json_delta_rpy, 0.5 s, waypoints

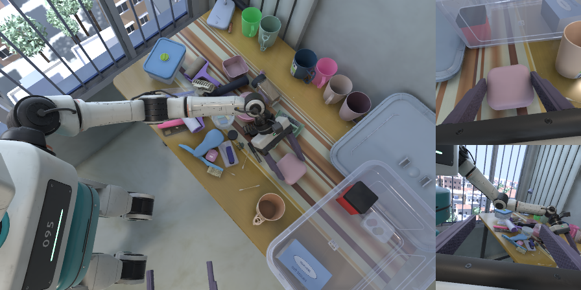R 392 -66 264, -20 98 -7, 98 20 5, 128. L 708 254 52, 56 -55 -62, -71 -71 -1, 88. Camera 473 9 986, -1 31 -95, 100 6 0

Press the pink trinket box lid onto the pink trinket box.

{"right": {"position": {"x": 0.0, "y": 0.0, "z": -0.2}}, "left": {"position": {"x": -4.9, "y": 4.5, "z": 28.5}, "rotation": {"roll": -0.1, "pitch": 0.1, "yaw": -0.1}, "grip": 0.61}}
